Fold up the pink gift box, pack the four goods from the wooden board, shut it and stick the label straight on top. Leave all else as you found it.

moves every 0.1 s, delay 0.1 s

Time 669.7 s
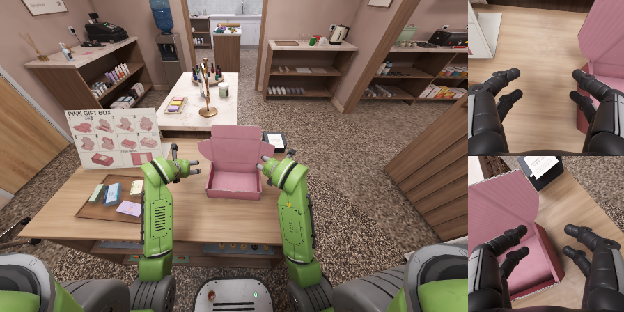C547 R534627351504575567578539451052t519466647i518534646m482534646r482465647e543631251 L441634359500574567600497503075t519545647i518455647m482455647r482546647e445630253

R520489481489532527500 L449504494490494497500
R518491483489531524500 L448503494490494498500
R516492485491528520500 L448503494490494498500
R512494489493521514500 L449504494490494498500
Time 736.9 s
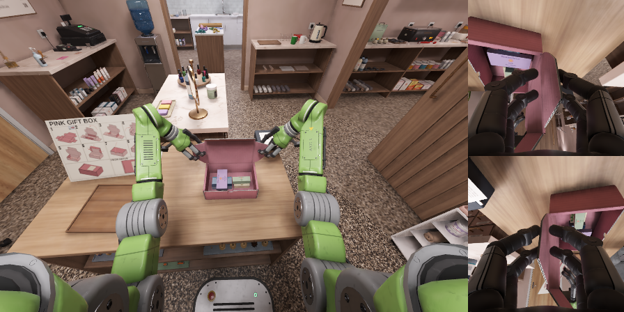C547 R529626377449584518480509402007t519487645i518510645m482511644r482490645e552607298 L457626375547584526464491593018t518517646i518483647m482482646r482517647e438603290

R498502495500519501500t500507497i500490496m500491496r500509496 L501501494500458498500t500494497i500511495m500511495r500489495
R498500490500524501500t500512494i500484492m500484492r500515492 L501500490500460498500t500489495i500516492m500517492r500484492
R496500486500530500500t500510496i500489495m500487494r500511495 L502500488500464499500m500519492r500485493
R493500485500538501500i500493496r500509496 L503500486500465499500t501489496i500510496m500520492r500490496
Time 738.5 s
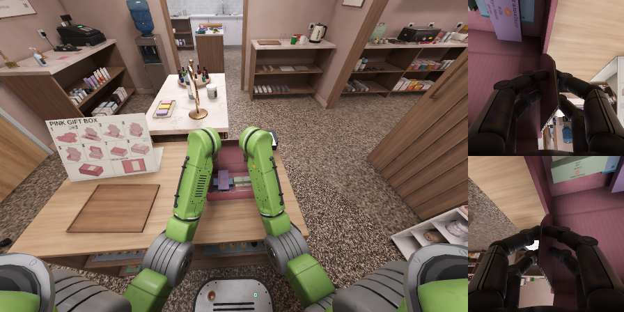C547 R520627368514583554402506516000t518489645i518504643m482511644r482495643e532625278 L465627366484583554402494479000t519511645i518497642m482488646r482503642e455617271

Rm500484493
R502499500500497501500t500507497i500495498m500488495r500504498 L499499498500503500500t500494498i500506497m500513495r500493497
R508500502499479500500t500502499i500498500m500496499r500501500 L496500495500516500500t500498499i500502499m500505498r500498499
R515499503499459499500t499499500i500501500m500501500r500499500 L491499493500531501500t500501500i500499500m500499500r500501500
R519496503500450499500t500499500i500501500m500502500r500499500e516501500 L487497494500542501500t500501500m500499500r500501500e481512499
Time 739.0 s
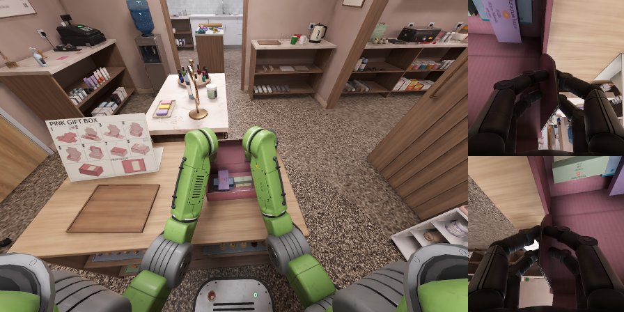C547 R521627368507583555400506504000t518489645i518504643m482510644r482495643e534625278 L464627366490583555401494490000t518512645i518497642m482487646r482504642e454618270

R520492502501449499500t500498500i500502500m500502500r500499500e527491509 L483492496500547501500t500502500i500498500m500498500r500501500
R522484498500457500500t500498500i500503500m500503500r500498500 L479484495500542501500t500502500i500497500m500498500r500502500
R525476494501466500500t500494500i500508501m500506501r500492501 L476476491500534501500t500506500i500491501m500494500r500508501
R525474491501477499500t500491501i500514502m500510501r500487502e512488507 L476475487500523501500t500508501i500486503m500491500r500514503e484484512
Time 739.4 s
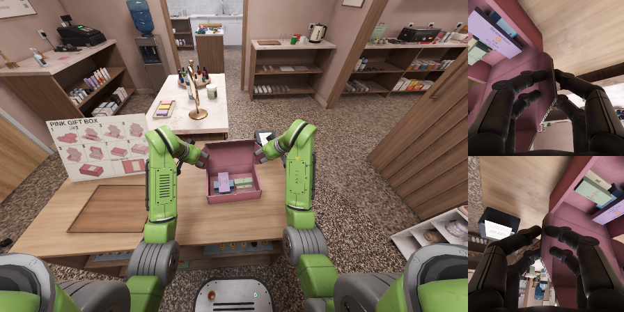C547 R528625369471583547422508438004t518486645i518506643m482513645r482493644e545623281 L458624364523583551414493551004t518514645i518494642m482485646r482506642e445619270

R525473496501484499500i500514502m500508501r500487502 L475474492501515501500i500486503m500493500r500514503
R526483522501486497500t500495501i500510502m500506501r500490502 L471483519502514503500t500504501i500490503r500511503
R524496546503486495500i500506501 L470496543503514506500t500502500i500494502e482481543
R512511539504487494500 L483511536503512507500t500502500r500504501
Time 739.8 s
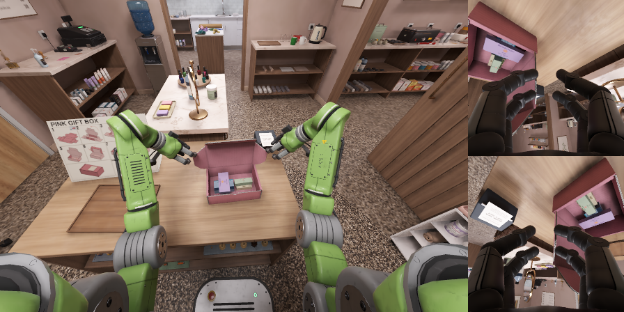C547 R539615371460583538443510419027t518478646i518521646m482522646r482480646e553613290 L447615365535583544433490573026t518522646i518480645m482477646r482520646e438611279

R498519514505490495500e497503500 L500520514504510507500
R488514488506493496500r500499500e491512483 L513514490505507505500i500499500
R484506473506495496500e489514478 L519506476505506504500
R483502474504495496500 L521502476504506504500
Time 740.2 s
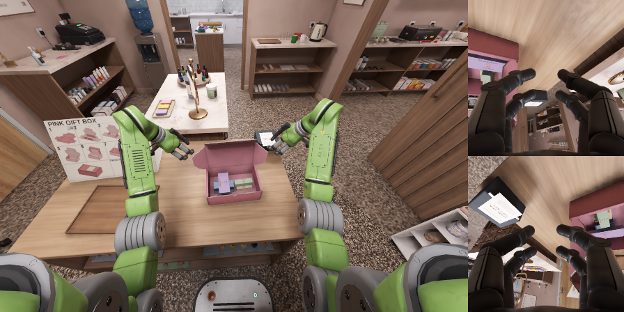C547 R540620377460584537458519411031t518477647i518523646m482523646r482477647e553611290 L445621371534584542446481582031t518524646i518477646m482477646r482523646e437611280

R481501482503494496500 L521501485502505504500
R481504490 L520503492500503503500m500499501
R481505493 L520504496500501501500
R484503494m500502501 L517504497m500498501
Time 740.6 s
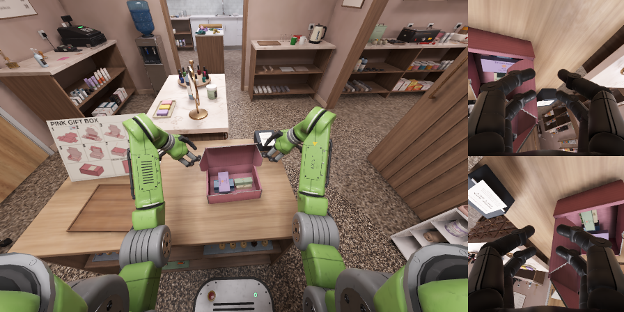C547 R532621371462584539465526410031t518477647i518523646m482523646r482476647e549615286 L454621365533584543453475585031t518524646i518477646m482477646r482523647e441614277

R487501495 L514502497
R488501497 L512501498
R489501498 L512501499m500496501
R493500498m500504501 L508500500m500494501
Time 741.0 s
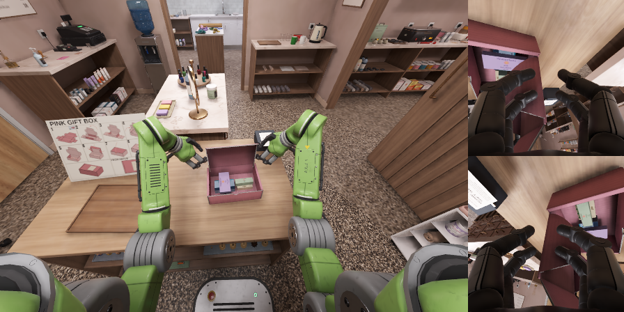C547 R526622369462584538465525410031t518477647i518523646m482521646r482476647e547617284 L460622364533584543453474585031t518524646i518477646m482480646r482523647e443616275

R497500499m500505501 L504500500m500492502
Lm500491502
Rm500504501 Lm500490502
Rr500503500 Lm500489502
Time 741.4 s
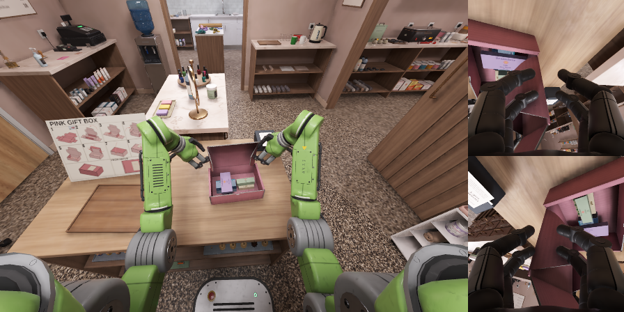C547 R525623369462584538465525410031t518477647i518523646m482524647r482474647e546617284 L461622364533584543453474585031t518524646i518477646m482481645r482524647e444616275

Lm500489503
Lm500489503
Rr500504499 Lm500489503
Rm500501500
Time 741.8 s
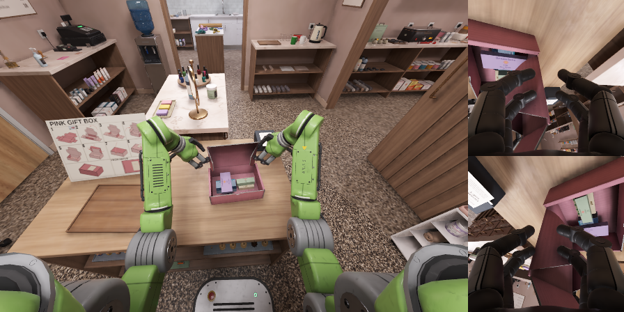C547 R525623369462584538465525410031t518477647i518523646m482525647r482474647e546617284 L461622364533584543453474585031t518524646i518477646m482477646r482523647e444616275

hold
Rr500504499
Lm500495501
Rm500499500r500504499 Lm500496500
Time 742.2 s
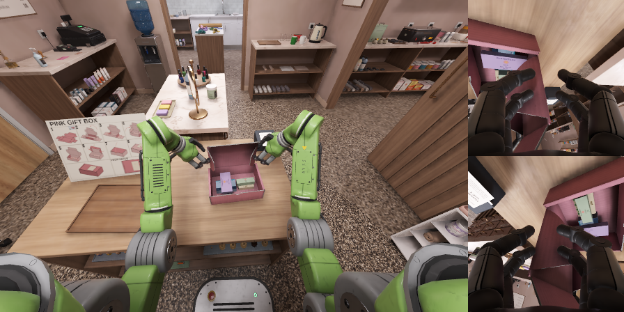C547 R525623369462584538465525410031t518477647i518523646m482525647r482475647e546617284 L461622364533584543453475585031t518524646i518477646m482473648r482523647e444616275

R500500499501498500500t500495500i500505500m500504500r500500499 L501500498500501500500t500504500i500495500m500492500r500505500
R502500500502495499500t500490500i500510500m500511499r500493499 L501500496502503502500t500510500i500490500m500486499r500510500
R504500501503493497500t500490500i500510500m500513499r500491499 L500499494503505504500t500510500i500490500m500485499r500510500
R505499501503492497500m500512499r500491500 L500499494504506505500m500488499
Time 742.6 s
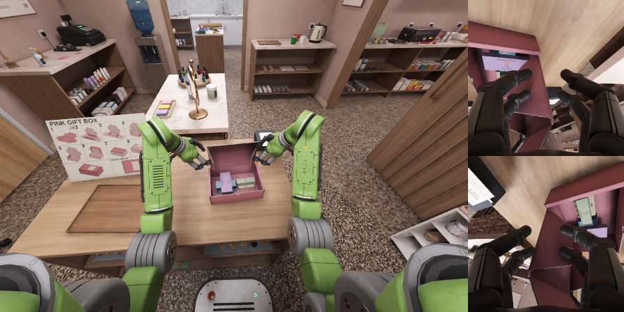C547 R525623369461584538470527409044t518470647i518529646m482530646r482472646e546617283 L462623363532584544457472586044t518530647i518471646m482465647r482530647e444616274

R506499501503491497500m500508500r500495500 L500499495503506505500
R506499501503491497500r500498501 L500500497m500497500
R505499501504491497500 L501500499501503502500m500499500
R500499501506488495500m500501501 L503499500503508504500m500502500
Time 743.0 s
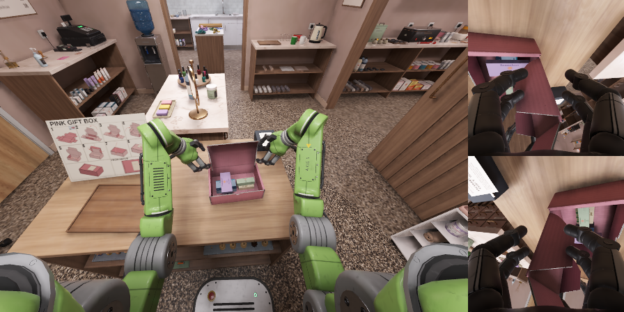C547 R528623370460584536483532407052t518466647i518534646m482539646r482465646e547616285 L462623362531584544465467587053t518534646i518466646m482458646r482534647e444616273

R496498501507486494500m500499501 L505498502505513507500m500503500
R494498501507485493500m500498501 L505497503506515508500m500504501
R493498502507485493500m500497500 L505497503506516508500m500505501
R493498502508485494500m500497500 L505498503506516508500m500505501
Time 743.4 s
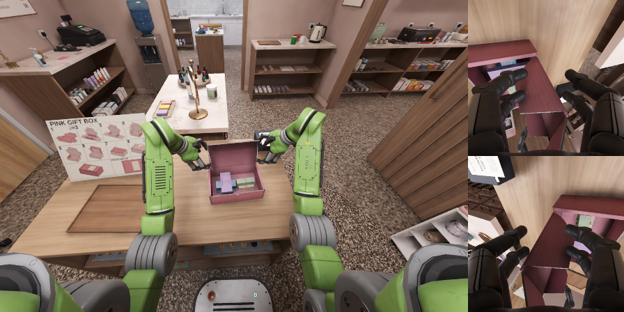C547 R526622371460584536507542410052t518466647i518534646m482539647r482465647e547615285 L463622363531584544486458590053t518535646i518466646m482460647r482534647e445615273

R494498500508485494500m500496500 L506499501506515508500m500505500
R495500495507485494500m500496500 L506500497506514507500m500505500
R495502491507486494500m500496500 L506502493505513507500
R495503490507487494500r500502499 L507503491505513507500m500504500e502506495
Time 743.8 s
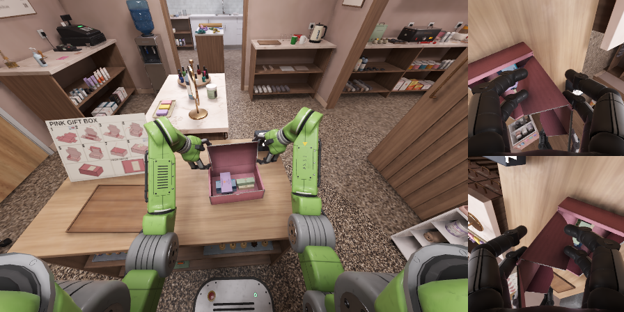C547 R524622370460584536531550419052t518466647i518534646m482536647r482464647e546614285 L466622363531584544511450586053t518535646i518466646m482464647r482534647e446614273

R496504489506488495500m500497500 L506504490505512506500
R498507488r500503499 L504508490m500503499
R500510487r500504500 L502511488
R501513487 L502513487500500500500
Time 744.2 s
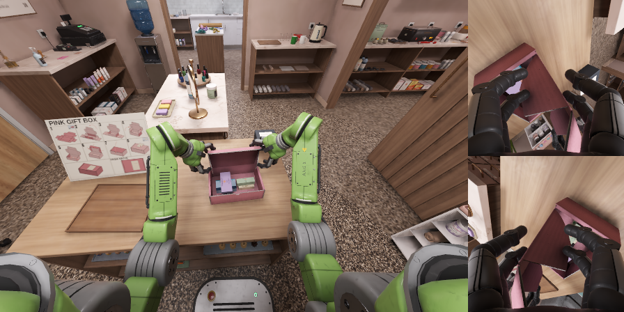C547 R522624366460584537544553427052t518466647i518534646m482534647r482464646e546616281 L468624359531584545526447581053t518535646i518466646m482467647r482535647e446616270

R502513488e500505486 L501512488
R503513490r500504500 L500512489m500499500
R503514491 L499513490r500499500
R504514491m500501500r500505500 L499514491m500498500
